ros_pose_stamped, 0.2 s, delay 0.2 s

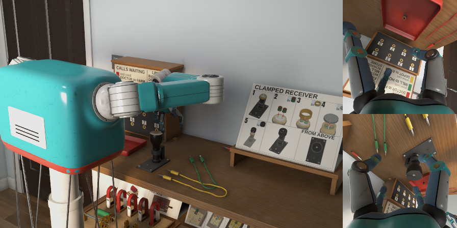R 483 -100 214, 30 7 -95, -20 98 1, 100, tips 0 -57 123, 57 0 123, 0 57 123, -56 0 123. L 473 248 202, 66 -4 -75, -70 31 -64, 60, tips 0 37 123, 95 0 110, 0 -37 123, -95 0 110. Base. Camera -809 -1094 800, 76 57 -32, 61 -79 1
right_pose: {position: {x: 0.4828, y: -0.0995, z: 0.2138}, orientation: {x: -0.100, y: 0.983, z: 0.020, w: 0.154}}
right_gripper: {position: 0.0998}
right_thumb: {thumb_x: 0.0000, thumb_y: -0.0566, thumb_z: 0.1229}
right_index: {index_x: 0.0566, index_y: 0.0000, index_z: 0.1229}
right_middle: {middle_x: 0.0000, middle_y: 0.0566, middle_z: 0.1232}
right_ring: {ring_x: -0.0562, ring_y: 0.0000, ring_z: 0.1234}
left_pose: {position: {x: 0.4732, y: 0.2478, z: 0.2018}, orientation: {x: -0.545, y: 0.760, z: -0.225, w: 0.274}}
left_gripper: {position: 0.0600}
left_thumb: {thumb_x: 0.0000, thumb_y: 0.0366, thumb_z: 0.1234}
left_index: {index_x: 0.0950, index_y: 0.0000, index_z: 0.1097}
left_middle: {middle_x: 0.0000, middle_y: -0.0368, middle_z: 0.1230}
left_ring: {ring_x: -0.0949, ring_y: 0.0000, ring_z: 0.1098}
base: {forward: 0.0000, left: 0.0000, turn_left: 0.000}

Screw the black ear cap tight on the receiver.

right_pose: {position: {x: 0.4761, y: -0.1674, z: 0.2487}, orientation: {x: -0.097, y: 0.950, z: 0.035, w: 0.294}}
right_gripper: {position: 0.1003}
right_thumb: {thumb_x: 0.0000, thumb_y: -0.0563, thumb_z: 0.1229}
right_index: {index_x: 0.0564, index_y: 0.0000, index_z: 0.1228}
right_middle: {middle_x: 0.0000, middle_y: 0.0566, middle_z: 0.1231}
right_ring: {ring_x: -0.0560, ring_y: 0.0000, ring_z: 0.1234}
left_pose: {position: {x: 0.4732, y: 0.2478, z: 0.2018}, orientation: {x: -0.545, y: 0.760, z: -0.224, w: 0.274}}
left_gripper: {position: 0.0601}
left_thumb: {thumb_x: 0.0000, thumb_y: 0.0369, thumb_z: 0.1233}
left_index: {index_x: 0.0964, index_y: 0.0000, index_z: 0.1084}
left_middle: {middle_x: 0.0000, middle_y: -0.0369, middle_z: 0.1229}
left_ring: {ring_x: -0.0966, ring_y: 0.0000, ring_z: 0.1089}
base: {forward: -0.0002, left: 0.0000, turn_left: 0.000}
